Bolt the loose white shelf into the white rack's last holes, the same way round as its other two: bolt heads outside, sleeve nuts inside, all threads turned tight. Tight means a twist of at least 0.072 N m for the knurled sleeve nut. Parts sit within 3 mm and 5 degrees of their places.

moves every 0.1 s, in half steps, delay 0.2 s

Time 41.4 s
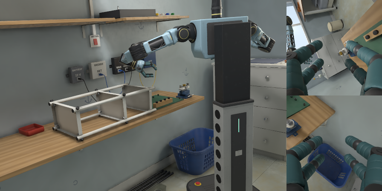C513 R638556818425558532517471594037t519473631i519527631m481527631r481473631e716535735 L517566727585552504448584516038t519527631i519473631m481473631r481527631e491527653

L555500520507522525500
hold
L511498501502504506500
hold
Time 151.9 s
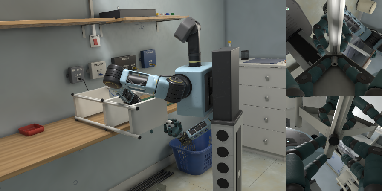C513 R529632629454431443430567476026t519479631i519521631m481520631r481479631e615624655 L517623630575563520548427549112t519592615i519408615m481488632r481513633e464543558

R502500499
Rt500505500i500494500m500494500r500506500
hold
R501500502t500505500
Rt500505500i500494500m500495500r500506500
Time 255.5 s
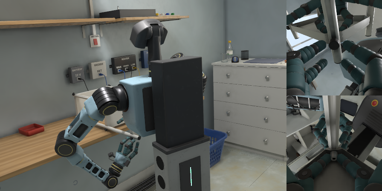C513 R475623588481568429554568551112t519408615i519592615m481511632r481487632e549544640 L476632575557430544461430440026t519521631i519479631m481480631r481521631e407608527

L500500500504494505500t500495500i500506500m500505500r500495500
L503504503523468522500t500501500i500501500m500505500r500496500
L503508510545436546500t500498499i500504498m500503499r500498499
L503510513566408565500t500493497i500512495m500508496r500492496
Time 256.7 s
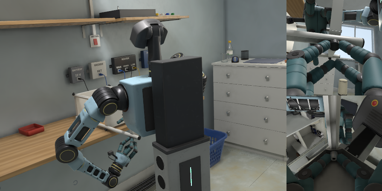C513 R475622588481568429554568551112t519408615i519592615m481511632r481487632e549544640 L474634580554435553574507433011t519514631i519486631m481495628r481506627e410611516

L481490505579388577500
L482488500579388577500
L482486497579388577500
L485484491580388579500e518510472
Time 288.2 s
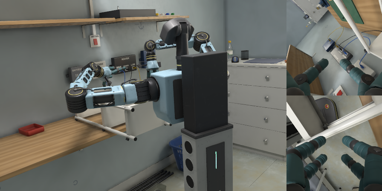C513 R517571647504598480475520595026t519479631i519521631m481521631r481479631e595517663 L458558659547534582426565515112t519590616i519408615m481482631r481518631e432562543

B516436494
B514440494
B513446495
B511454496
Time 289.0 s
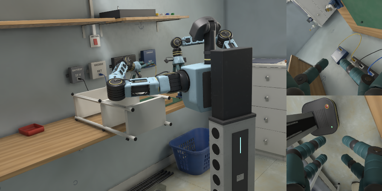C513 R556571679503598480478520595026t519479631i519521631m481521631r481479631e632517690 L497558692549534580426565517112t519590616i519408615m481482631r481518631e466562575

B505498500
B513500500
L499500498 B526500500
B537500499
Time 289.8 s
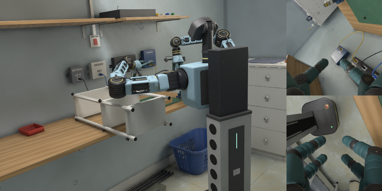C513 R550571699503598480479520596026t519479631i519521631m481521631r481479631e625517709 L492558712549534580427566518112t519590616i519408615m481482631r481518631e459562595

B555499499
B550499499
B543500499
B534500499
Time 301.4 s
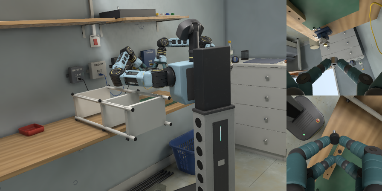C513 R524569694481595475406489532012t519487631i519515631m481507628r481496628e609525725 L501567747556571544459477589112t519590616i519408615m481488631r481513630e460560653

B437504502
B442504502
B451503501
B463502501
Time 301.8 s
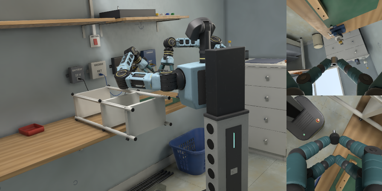C513 R533569670481595475406489531012t519487631i519515631m481507628r481496628e617526701 L510567722556571544459477588112t519590616i519408615m481488631r481513630e470560629

B478502500
B491503501
B496509501
B494521502
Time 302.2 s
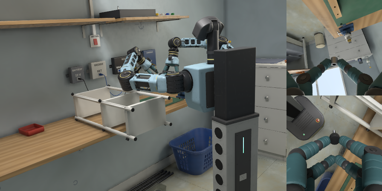C513 R536569659481595474406489531012t519487631i519515631m481507628r481496628e621526691 L513567712555571544459478588112t519590616i519408615m481488631r481513630e474560619

B488536502
B484548503
B480556504
B479560505
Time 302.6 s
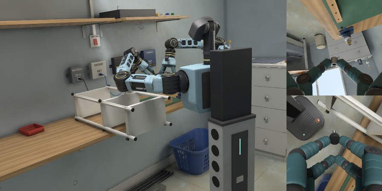C513 R524569648481595474405489530012t519487631i519515631m481507628r481496628e611526682 L501567700555571544458477588112t519590616i519408615m481488631r481513630e463560609

B479559505
B482555504
B484547504
B488537503
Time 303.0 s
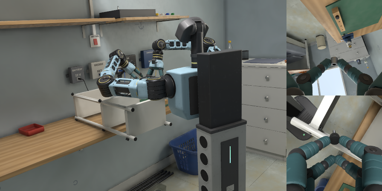C513 R505569629482595474405490529012t519487631i519515631m481507628r481496628e592526665 L481568681555570545457478587112t519590616i519408615m481488631r481513630e445560589

B492524502
hold
hold
hold
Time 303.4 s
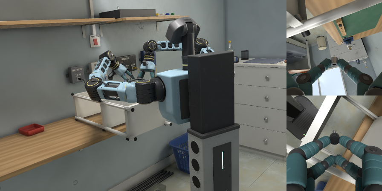C513 R498569623482595474405490529012t519487631i519515631m481507628r481496628e583526657 L474567674555570545456478587112t519590616i519408615m481488631r481513630e437560581

hold
hold
hold
hold
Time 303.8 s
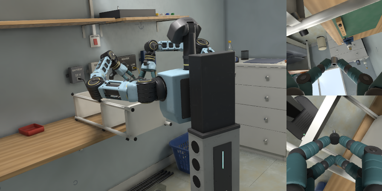C513 R499569624482595474405489529012t519487631i519515631m481507628r481496628e583526657 L475568675554571545457478587112t519590616i519408615m481488631r481513630e437560581

hold
R506496501498500501500 L504496499502500499500
R510478497493494504500 L501488494512504495500
R519456495485488510500 L495476488522508489500
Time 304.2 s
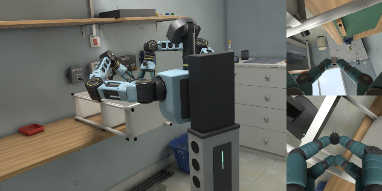C513 R499569624482595474405489529012t519487631i519515631m481507628r481496628e583526657 L475568675555571545457478587112t519590616i519408615m481488631r481513630e437560581

R533424499475476520500 L488460479540514480500
R546400506470466530500 L483448473555516473500
R558384517471464537500e567526531 L469444466567516468500
R569378524474468537500e573522526 L458446462571514467500
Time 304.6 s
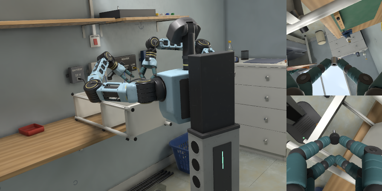C513 R504558623476588460403482519012t519487631i519515631m481507628r481496628e588528660 L473561673565554554459464584112t519590616i519408615m481488631r481513630e435564575

R580378528477484532500e581512517 L440452456574508468500
R590382527482498525500e586504510 L427460452576502466500
R598388534490510519500e591498500 L410468444576494469500
R603396540497516518500e593494494 L401476436574488470500
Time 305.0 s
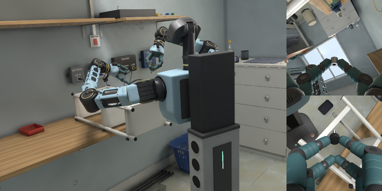C513 R513541627467579449406468513012t519487631i519515631m481507628r481496628e600530663 L466554667573523564456444570112t519590616i519408615m481488631r481513630e432574563

R603404556508514522500t500512496r500510495e592496489 L394484427572482474500
R599414567516508526500e582498487 L390488419568476478500
R584428568523502528500 L392494413561472483500
R567446559523498525500 L395498407557470487500
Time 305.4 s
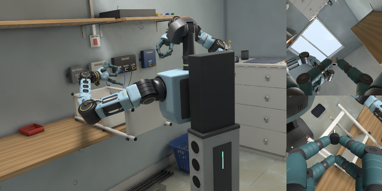C513 R528526634454575452411458519012t519487631i519515631m481507628r481496628e615530662 L450550658569486571442430542112t519590616i519408615m481488631r481513630e433584550

R543466540 L404504398551468492500
L410508390547466498500
L420514380541464503500e551560427
R504498502503500500500 L429518372538464508500
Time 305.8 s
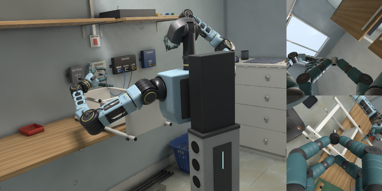C513 R536519642446574459417447513012t519487631i519515631m481507628r481496628e621531661 L432550641554460575434425508112t519590616i519408615m481488631r481513630e437592537

L444528362536464512500
L456538355532464517500
L472554349531466521500
L484568348526468522500
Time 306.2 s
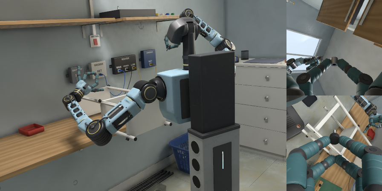C513 R536519642446574460416446513012t519487631i519515631m481507628r481496628e621530661 L423553624543451576438423485112t519590616i519408615m481488631r481513630e447602526

L502584354523470522500
L512598363519472520500
L525612376516474520500
Rm500491496r500509496 L532624388511476517500
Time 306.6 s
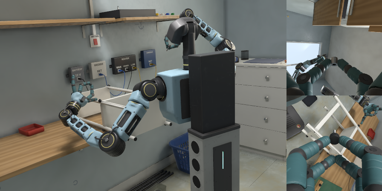C513 R536519642446574460416446513012t519487631i519515631m481507628r481496628e621530661 L421567599535445576454419463112t519590616i519408615m481488631r481513630e463612517

L539636403507480515500e601530474
L545644416502482512500e593522478
L548648429499482508500e585516484
Rt500511496i500480491 L550652441495484507500
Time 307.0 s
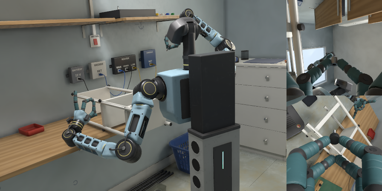C513 R536519642446574460416447513012t519487631i519515631m481507628r481496628e621530661 L425584586530444578464418456112t519590616i519408615m481488631r481513630e479617513

Rm500492496r500508496 L553654448492486506500
Ri500481491 L555654457489486506500
L550636467489490506500
Ri500481492 L541610474489492506500
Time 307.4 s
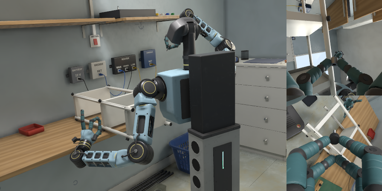C513 R536519642446574460416446513012t519487631i519515631m481507628r481496628e621530661 L432607577524448582471416455112t519590616i519408615m481488631r481513630e490619511

L529570484
hold
hold
hold
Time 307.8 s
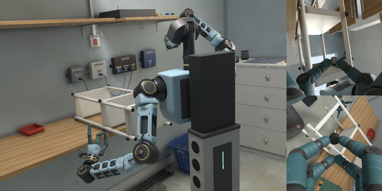C513 R536519642446574460416446513012t519487631i519514631m481507628r481496628e621530661 L437622574522452585474413458112t519590616i519408615m481488631r481513630e494620512

Rt500510496i500482492m500493497r500507497
hold
L502500499
R503504497e500506500 L502504499e500504497
R503514497e500516500 L502514499e500514497
R503528497e500530500 L502528499e500528497
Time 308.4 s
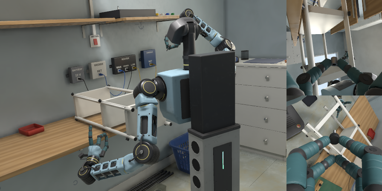C513 R536519642446574460416446513012t519486631i519515631m481508628r481496628e621531661 L438622574523452585474413458112t519590616i519408615m481488631r481513630e494620512

R502544499e500542500 L502542499e499542498
R502556499i500483493e503554500 L502556499e498552501
R502566499e504562502 L502566499e497558503
R502568499e504564502 L502568499e498560504
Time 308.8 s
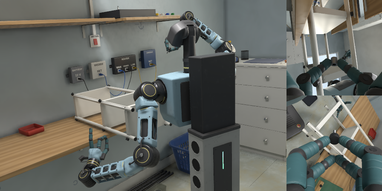C513 R536526642446574460416446513012t519486631i519515631m481508628r481496628e621536661 L438629574523452585474413458112t519590616i519408615m481488631r481513630e494625512

R503564497e503562500 L502564499e498560501
R503560497e500560500 L502560499e500560500
R502558496e500560500 L502558499e500560500
R500558497e500560500 L502558499e500560500
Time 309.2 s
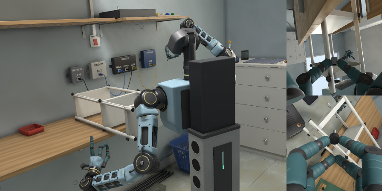C513 R536536642446574460416446513012t519486631i519515631m481508628r481496628e622546661 L438639574523452585474413458112t519590616i519408615m481488631r481513630e494634512

R502560499e500560500 L502560499e500560500
R502558499e500558500 L502558499e502560499
R503558497e500560500 L502558499e502560499
R503556497e500560500 L500556500e502560499
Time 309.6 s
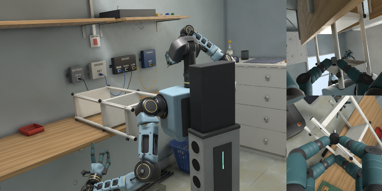C513 R536546642446574460416446513012t519486631i519515631m481508628r481496628e622555661 L438649574523452585474413458112t519590616i519408615m481488631r481513630e494643512

R503560497e500562500 L500560500e500560500
R502558499e500560500 L500558500e500560500
R502560499e500560500 L502560499e500560500
R502558499e500558500 L502558499e502560499
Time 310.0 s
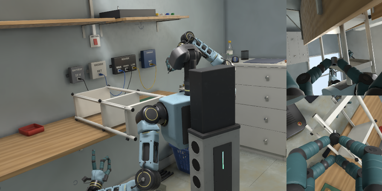C513 R536554642446574460417446513012t519486631i519515631m481508628r481496628e622564661 L438657574523452585474413458112t519590616i519408615m481488631r481513630e494653512

R502560499e500560500 L502558499e502560499
R502558499e500560500 L502558499e502560499
R502554499e497558500 L502554499e503560497
R502544499e493552498 L502544499e505556496
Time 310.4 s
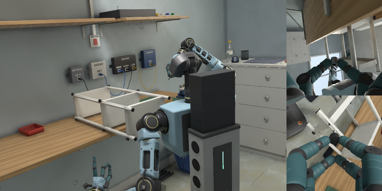C513 R536564642446574460416446513012t519486631i519515631m481508628r481496628e622574661 L438667574523452585474413458112t519590616i519408615m481488631r481513630e494662512

R503530497e496538498 L500530497e505542496
R503516497
hold
hold
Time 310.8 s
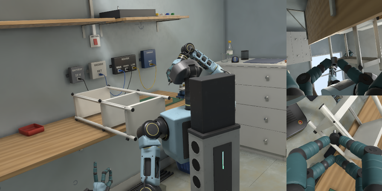C513 R536569642446574460416446513012t519486631i519515631m481508628r481496628e621580660 L438671574523452585474413458112t519590616i519408615m481488631r481513630e494669512

hold
R502502499500496503500 L513486484496504508500
R503504500500490503500 L526468466493510516500
R503506500499480506500e484522515 L543438439486520527500
R503508500498476507500e469536525 L554412424481528534500
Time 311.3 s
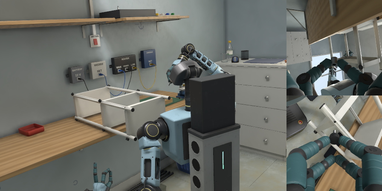C513 R536569642446574459417446511012t519486631i519515631m481508628r481496628e621581661 L439670572525454585476412460112t519590616i519408615m481488631r481513630e495669510

R498510494496488501500e469532523 L554386427474542532500
R491512489495506497500e483522514 L549370447469552523500
R482518481498518494500 L536368484467562507500
R474524475505520496500 L525376521468566490500
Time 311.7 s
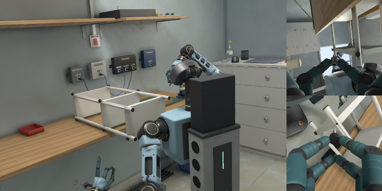C513 R536570642449572454417445506012t519486631i519515631m481508628r481496628e617585664 L447655562547471583485404475112t519590616i519408615m481488631r481513630e494659499

R469534471 L519400562473566473500
R467538470 L518430588478562461500e385466509
R473538473 L525468606486552452500e402486526
R479530478 L533500610495540447500e427508537
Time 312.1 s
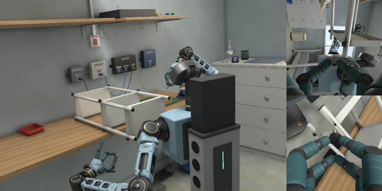C513 R531575638446574460417446512012t519486631i519515631m481508628r481496628e617586664 L451639567571477567472404497112t519590616i519408615m481488631r481513630e479650495

R489520486 L542530608504524445500
R495510491 L551550606511510444500
L561562605518496444500
L574566610525484446500
